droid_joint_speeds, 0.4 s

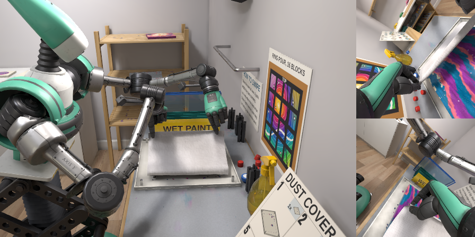R joints 60 28 -45 121 78 -83 -17, 391 36 154, 0 10 -99, 1 99 10, 0, tips 15 30 125, 18 44 123, 6 45 63, -10 43 56, -22 42 51. L joints 82 24 -53 73 86 -77 -61, 623 33 153, 26 -3 -96, 10 99 0, 0, tips 15 -41 126, 16 -55 126, 6 -45 62, -10 -43 56, -22 -42 51. Torso joints 177. Base. Camera 443 -943 613, 4 92 -39, 100 -5 -2

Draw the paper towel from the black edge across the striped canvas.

[-0.16, -0.05, -0.10, -0.05, -0.14, 0.22, -0.10, 1.00, 0.000, 0.000, 0.000, 0.000, 0.000, 0.000, 0.000, 0.000, 0.000, 0.000, 0.000, 0.000, 0.000, 0.000, 0.000, -0.14, 0.11, 0.02, 0.04, 0.00, 0.05, -0.12, 1.00, 0.000, 0.000, 0.000, 0.000, 0.000, 0.000, 0.000, 0.000, 0.000, 0.000, 0.000, 0.000, 0.000, 0.000, 0.000, 0.000, 0.000, 0.000, 0.000]
